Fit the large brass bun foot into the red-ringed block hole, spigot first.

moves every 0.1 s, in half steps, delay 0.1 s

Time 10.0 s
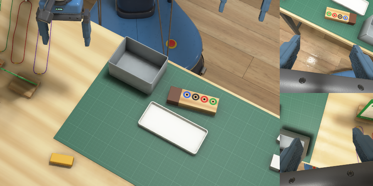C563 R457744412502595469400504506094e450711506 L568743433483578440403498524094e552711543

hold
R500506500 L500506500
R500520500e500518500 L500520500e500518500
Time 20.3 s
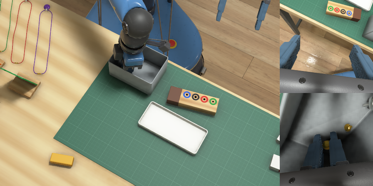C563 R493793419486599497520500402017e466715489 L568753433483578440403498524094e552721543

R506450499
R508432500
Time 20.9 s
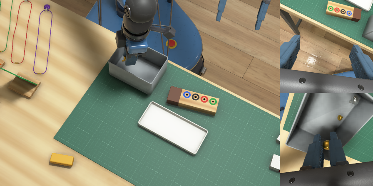C563 R497773418490599496518498402017e466716491 L568753433483578440403498524094e552721543

R552470481493526470500
R563484477491534462500
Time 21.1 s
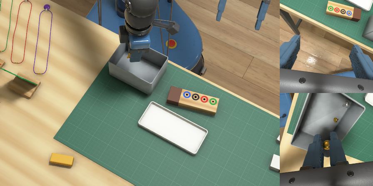C563 R502769416498600495510495401017e466715490 L568753433483578440403498524094e552721543

R568492474488538457500
R568498474486538455500
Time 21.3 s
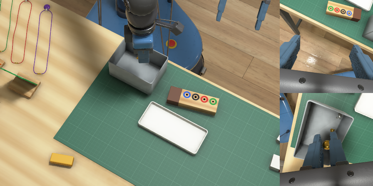C563 R510768414512599490495491401017e465716490 L568753433483578440403498524094e552721543

R568504474486538455500
R566508476488538455500
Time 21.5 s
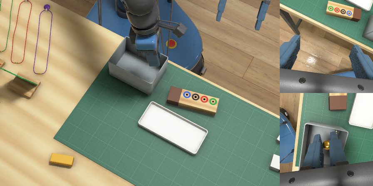C563 R517768411527595483478488403017e464717492 L568753433483578440403498524094e552721543

R562510475488538455500
R558516474488536457500
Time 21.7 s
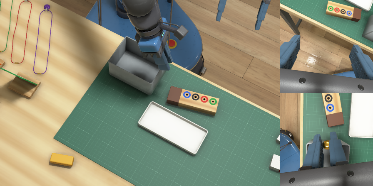C563 R524768408539588474462490408017e464717494 L568753433483578440403498524094e552721543

R556522474487532461500
R555528476488530465500
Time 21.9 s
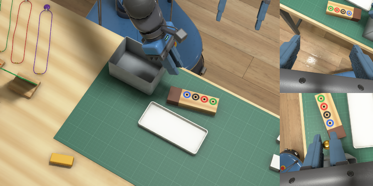C563 R531770405549580465449493414017e464718496 L568753433483578440403498524094e552721543

R551534479491526470500
R537528485492518478500
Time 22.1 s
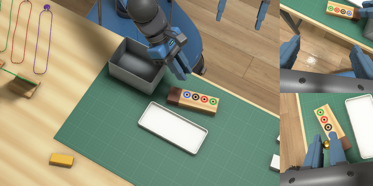C563 R537774402554572456439497421017e465717495 L568753433483578440403498524094e552721543

R524518490494512487500
R511510496497506493500
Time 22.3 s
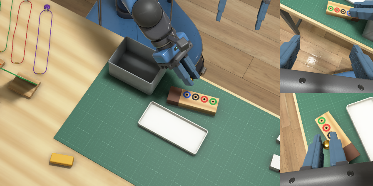C563 R541777401556567451435500424017e467717494 L568753433483578440403498524094e552721543

hold
hold
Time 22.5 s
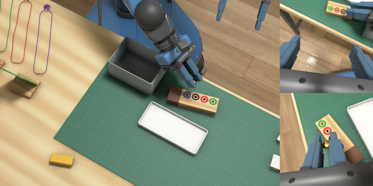C563 R542777400557565450433501426017e467717494 L568753433483578440403498524094e552721543

hold
hold
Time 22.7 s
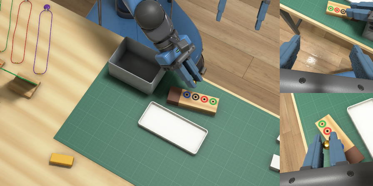C563 R542777400557565450433501425017e467717494 L568753433483578440403498524094e552721543

R512506490
R524512480
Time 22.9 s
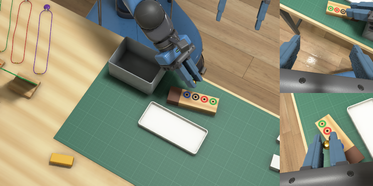C563 R542778400557566450433501425017e468716493 L568753433483578440403498524094e552721543

R530514471
R530516469
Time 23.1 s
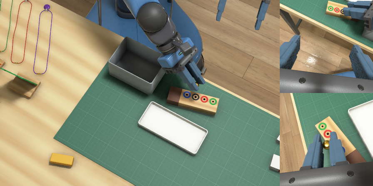C563 R545779397557565450433501425017e471714488 L568753433483578440403498524094e552721543

R525516474
R517514483
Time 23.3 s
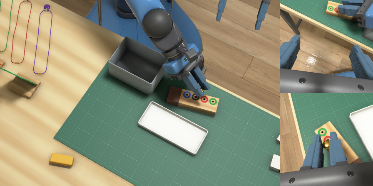C563 R549781394557565450433501425017e475710483 L568753433483578440403498524094e552721543

R509510494
R502508500
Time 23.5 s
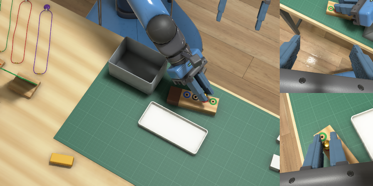C563 R550783392557565450433501425017e477708481 L568753433483578440403498524094e552721543

R500508502
R500506500
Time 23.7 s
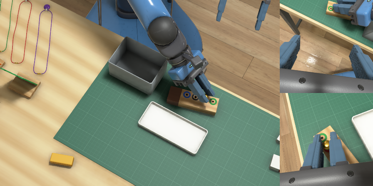C563 R550784392557565450433501425017e477708480 L568753433483578440403498524094e552721543

R500504500
R500504500
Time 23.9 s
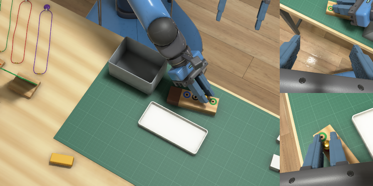C563 R550784392557565450433501425017e478708480 L568753433483578440403498524094e552721543

R500504500
hold
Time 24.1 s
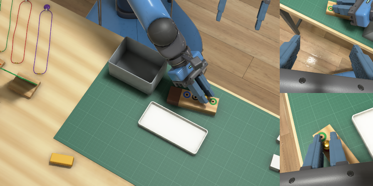C563 R550785392557566450433501425017e478707479 L568753433483578440403498524094e552721543

hold
hold
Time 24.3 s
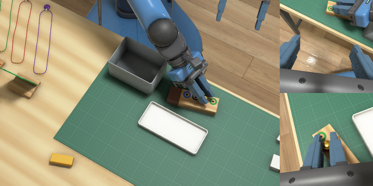C563 R550785392557566450433501425017e478707479 L568753433483578440403498524094e552721543

R500502500
R500506500
hold
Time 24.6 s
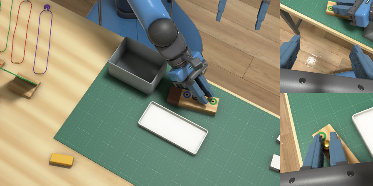C563 R550785392557565450433501425017e478707479 L568753433483578440403498524094e552721543

hold
hold
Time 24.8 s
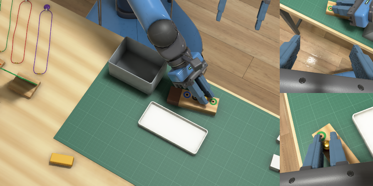C563 R550786392557565450433501425017e478707479 L568753433483578440403498524094e552721543

R500500502500500500515
hold
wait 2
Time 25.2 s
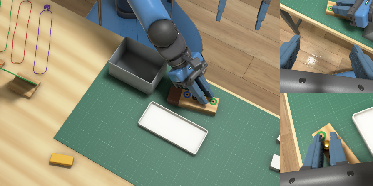C563 R550786392557565450433501425028e478707479 L568753433483578440403498524094e552721543

hold
hold
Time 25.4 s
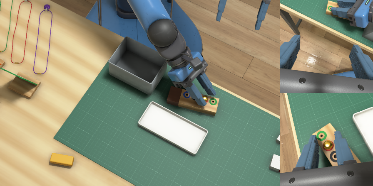C563 R550786393557565450433501425032e478707479 L568753433483578440403498524094e552721543

R498494500500500500540
R495482503500500500540
